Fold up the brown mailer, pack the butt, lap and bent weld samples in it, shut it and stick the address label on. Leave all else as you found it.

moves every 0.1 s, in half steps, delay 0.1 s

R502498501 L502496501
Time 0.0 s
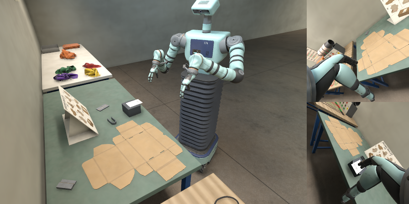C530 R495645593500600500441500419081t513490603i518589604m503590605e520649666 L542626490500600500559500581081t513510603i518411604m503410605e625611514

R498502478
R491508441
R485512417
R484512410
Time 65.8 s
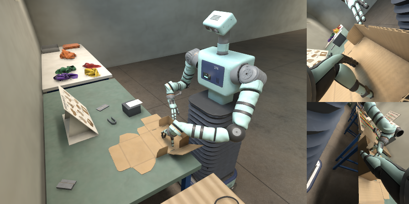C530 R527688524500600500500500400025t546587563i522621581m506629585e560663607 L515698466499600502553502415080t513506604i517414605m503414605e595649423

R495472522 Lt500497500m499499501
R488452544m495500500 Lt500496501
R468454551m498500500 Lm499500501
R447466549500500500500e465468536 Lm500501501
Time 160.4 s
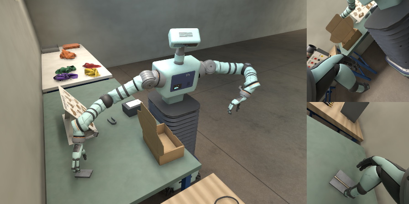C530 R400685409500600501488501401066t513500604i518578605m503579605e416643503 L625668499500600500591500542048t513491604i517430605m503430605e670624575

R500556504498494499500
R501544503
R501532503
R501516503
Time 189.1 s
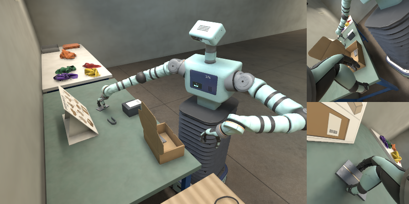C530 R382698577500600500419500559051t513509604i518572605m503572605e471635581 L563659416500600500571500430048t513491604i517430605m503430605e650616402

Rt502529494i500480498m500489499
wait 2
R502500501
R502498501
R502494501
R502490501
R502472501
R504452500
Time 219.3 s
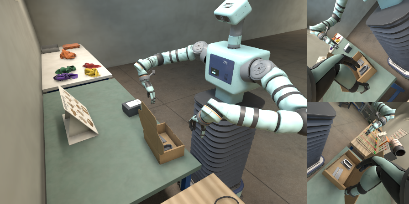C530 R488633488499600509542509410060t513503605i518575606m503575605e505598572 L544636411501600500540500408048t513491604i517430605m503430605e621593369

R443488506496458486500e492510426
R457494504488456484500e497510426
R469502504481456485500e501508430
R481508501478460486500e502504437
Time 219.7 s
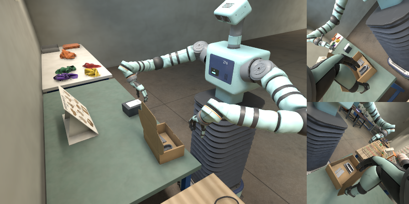C530 R476632489509600504568497427060t513503605i518575606m503575605e503600556 L544636411501600500540500408048t513491604i517430605m503430605e621593369

R491510500477466488500e503502447
R496510500480472491500e506502455
R500506500487482495500
R502502501494492499500
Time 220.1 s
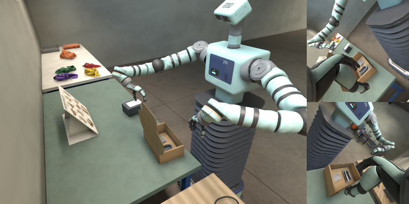C530 R474634488518598490583479448060t513503605i518575606m503575605e503601544 L544636411501600500540500408048t513491604i517430605m503430605e621593369

hold
hold
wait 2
L471496503504514500500t500505500i500495500m500496500
L444496504508528502500i500494500m500495500
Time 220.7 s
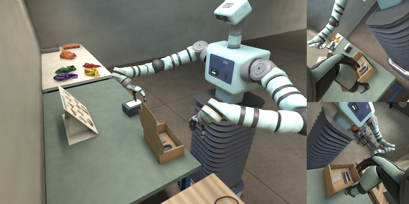C530 R474635488518598489584479449060t513503605i518575606m503575605e503601543 L545636411501600500540500408048t513491604i517430605m503430605e621593369

L432496504510532503500
L432494504511532501500
L432494504510532503500
L434494505510530503500
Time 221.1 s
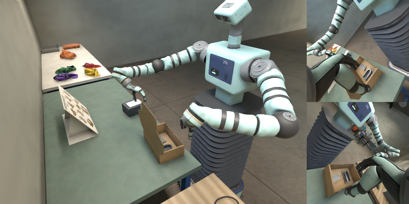C530 R474635488518598490584479449060t513503605i518575606m503575605e503601544 L528635411501600510514509401058t512496604i517425605m503425605e598599375

R505496503 L434494505510530503500
L435494504510530503500
L437494503508530502500
L444496504505526503500e404488574
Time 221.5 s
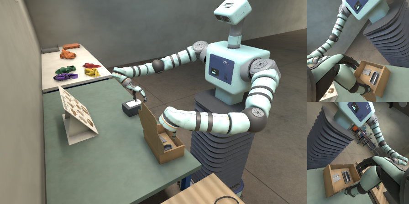C530 R474635488518598489584479449060t513503605i518575606m503575605e503601544 L514635413503598518491519402058t512496604i517424605m503425605e576597387

L463496505503516504500e435496558
L486496504501508503500e467498532
hold
hold
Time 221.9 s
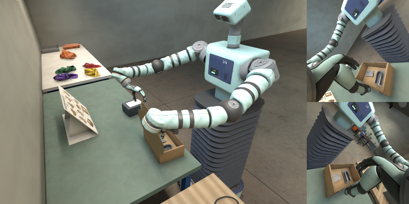C530 R473635488518598489584479449060t513503605i518575606m503575605e503601544 L506635413504598521480522405059t512496604i517424605m503425605e568597394

hold
L502498501
hold
R502502501 L502502501
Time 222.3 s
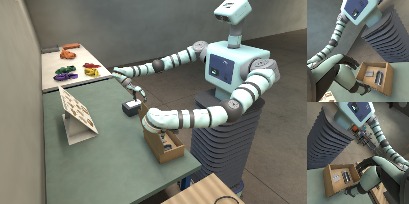C530 R474635488518598489584479449060t513503605i518575606m503575605e503601544 L506635413504598521479521404059t512496604i517424605m503425605e568597394

R499528493 L496526500
R497552485 L488552501
R500558484499502502500 L488558505500498500500e470520548
R505550487501506503500 L493550510498494499500e480524537
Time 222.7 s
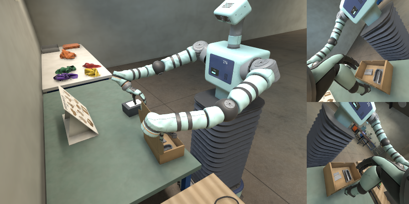C530 R473643485518598489583479449060t513503605i518575606m503575605e505604538 L504643413504598521480522404059t512496604i517424605m503425605e564600401

R509540487501510503500 L497540514497490501500e496528520
R511530488499516502500 L498532517499484502500e509530505
R513520484499522502500 L499522520499478502500
R513514484500528500500 L497514519500472500500
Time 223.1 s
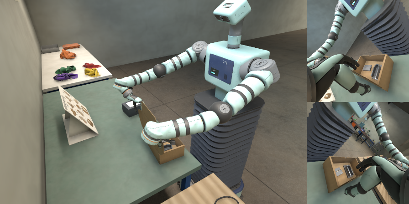C530 R473651482517598488580479443060t513503605i518575606m503575605e507608538 L502651416503598521487521403059t512496604i517424605m503425605e565605403

R510504490498530499500 L500504513500470500500
R506500497498532499500 L503498506500468500500
R508498502500530500500 L508496506501470503500
R512496507500528500500 L512496507501472503500t500501501
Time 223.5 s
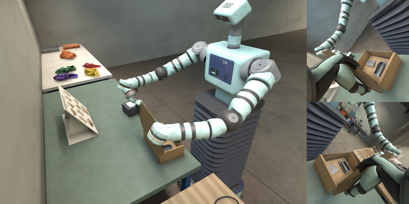C530 R475654479514598485565479427060t513503605i518575606m503575605e509615546 L502654418499598520509520403059t512496604i517424605m503425605e573612397

R517496507498530499500 L514498508500470500500
R518498505498532499500 L515498510501466498500t501500501m500500501
R518498505500530500500t502501500 L515498510502470501500
R516498504500528500500 L512498511502474501500t502500500i500501500
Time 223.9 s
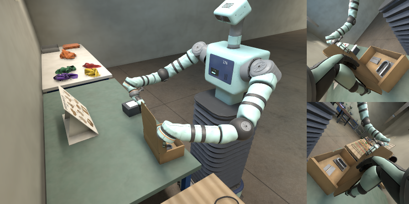C530 R478654480510598482546480414060t511503605i518575606m503575605e513622556 L504654420493598519532520407060t511498605i517424605m504425605e584618391

R514498503498526499500t503501500 L510498510502476501500t502495500i500504500m500502499
R512498502498524499500m500500501 L510498510502476501500t502490500i500507500m500504499
R513498500498524499500t504500500 L508498511501474498500t502487500i500508500
R513498498500524500500 L508498511501474498500t502491500i500503500m499502500
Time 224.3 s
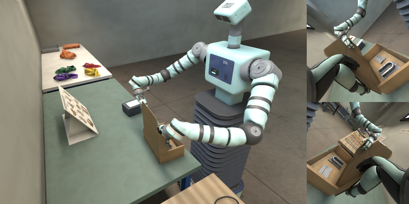C530 R480654480506598480529479406059t511504604i518575606m504576605e517627563 L506654422489598518548521415055t511495605i517428605m504426605e592622389

R513498498500524500500 L507498513502476501500t502496500i500499500m499500500
R513500498500524500500t504500500 L504498514502476501500t502500500i500496500m499499500
R513498498500524500500t505500500 L504498514500478500500t502502500i500496500m500498500
R512498495500522500500t505499500m499501499 L502498513500478500500t502502500i500497500
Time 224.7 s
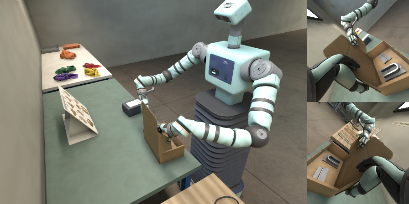C530 R482654480502598479511479403059t511504604i518575606m504575606e521630567 L507654424486598516564521426050t511491605i517430605m504428605e597624387

R512498495498522499500 L502498513500478500500t502498500i500503500m500503500
R513498493498522499500 L503498515500478500500t503498500
R515498490500526500500 L501498519500474500500
R518498483500528500500 L498500524500472500500t503499500
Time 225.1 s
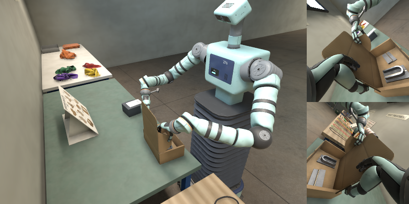C530 R485654478498598479494479402059t513503604i518575606m504574605e524633569 L507654426484598513575521437049t510492604i517430605m504430605e600626387

R518498478500526500500m499503500 L497500528500476500500t503500500
R517498477500518500500 L497498528500482500500
R515498476500510500500 L492498528500490500500i500499500
R513498475 L490498527500496500500t503501500i500497500m500497500
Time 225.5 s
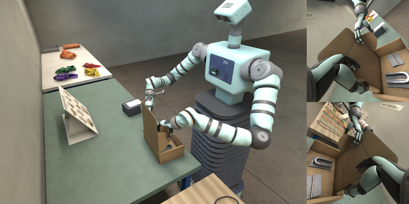C530 R488654474495598480477479405059t513503604i518575606m503574605e526636568 L506654432482598510585521452048t510492604i517432605m504431605e600629390

R510498476500498500500m499504500 L490496522500502500500t503505500i500493500m500493500
R508498481500496500500t502501501 L493496517500504500500t503505500
R506496489500496500500 L498498512500504500500t504504500
R505496496t501502501 L501498507t504501501m500499500
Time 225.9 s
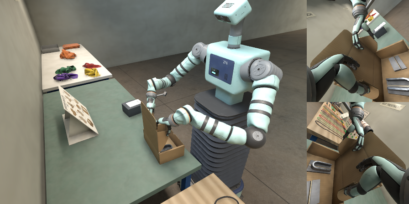C530 R490654469495598480477479405061t514502604i518575606m503576605e526636564 L504654436482598510585521452059t511497604i517426605m504426605e597629392

Rt500502500m500501500
R502498501t499506500i500497500m501498500e503504495 L503496499
R498498512t500512500i500493500m501495500e505504503 L507496490t502497500
R494496524500500500500t500517500i500491500m501494500 L513496480
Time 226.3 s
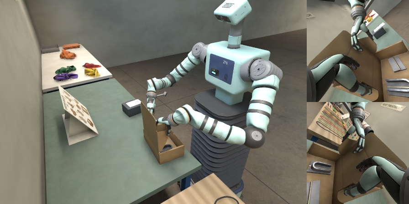C530 R490654469495598480478479405060t513502605i518575606m503576605e526637563 L504654437482598510585521451063t513500605i517425605m504425605e597629392

R489490533500490500500t499498500i500503500m500501500 L519490469500510500500t501497500
R486482538500478500500t499492499 L521484466500522500500t501497500
R484476534500476500500t499489499 L515478467500524500500
R486474526500478500500t500493499 L511474472500522500500
